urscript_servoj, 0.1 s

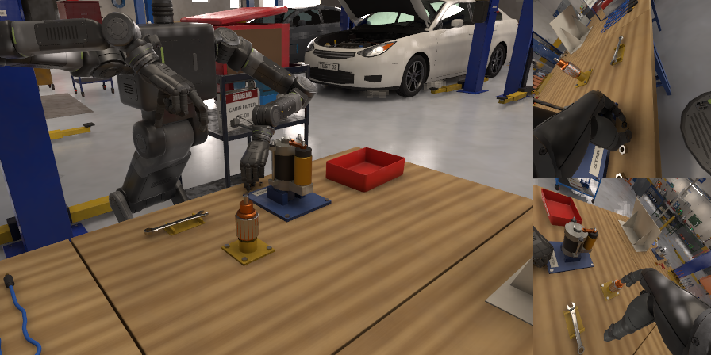R joints 126 73 -114 126 -91 58 -156, 401 -246 1082, 0 0 -100, 86 50 0, 94, tips 15 -8 124, 24 101 126, 7 102 125, -10 40 66, -21 39 59. L joints 48 42 -79 119 48 -52 9, 326 36 815, 0 0 -100, -38 92 0, 9, tips 15 -29 124, 15 -64 125, 6 -43 73, -10 -40 66, -21 -39 59. Torso joints 323. Base. Camera 1147 -740 1312, -64 66 -39, 72 69 -2
servoj([2.1971, 1.2798, -1.9837, 2.1942, -1.5840, 1.0138, -2.7194]) # right
rq_move(4) # right
set_thumb([0.015, -0.008, 0.124]) # right
set_index([0.024, 0.101, 0.126]) # right
set_middle([0.007, 0.102, 0.125]) # right
set_ring([-0.010, 0.040, 0.066]) # right
set_little([-0.021, 0.039, 0.059]) # right
servoj([0.8306, 0.7270, -1.3765, 2.0799, 0.8337, -0.9127, 0.1584]) # left
rq_move(230) # left
set_thumb([0.015, -0.029, 0.124]) # left
set_index([0.015, -0.064, 0.125]) # left
set_middle([0.006, -0.043, 0.073]) # left
set_ring([-0.010, -0.040, 0.066]) # left
set_little([-0.021, -0.039, 0.059]) # left
set_torso([0.323])
set_base([0.000, 0.000, 0.0000])

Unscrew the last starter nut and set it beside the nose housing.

servoj([2.1954, 1.2796, -1.9849, 2.1942, -1.5860, 1.0122, -2.7192]) # right
set_index([0.024, 0.102, 0.125]) # right
set_ring([-0.010, 0.041, 0.066]) # right
servoj([0.8263, 0.7250, -1.3035, 2.1231, 0.8780, -0.9889, 0.1387]) # left
rq_move(227) # left
set_index([0.014, -0.066, 0.126]) # left
set_middle([0.007, -0.043, 0.074]) # left
set_little([-0.021, -0.039, 0.060]) # left
set_base([0.000, 0.000, -0.0001])
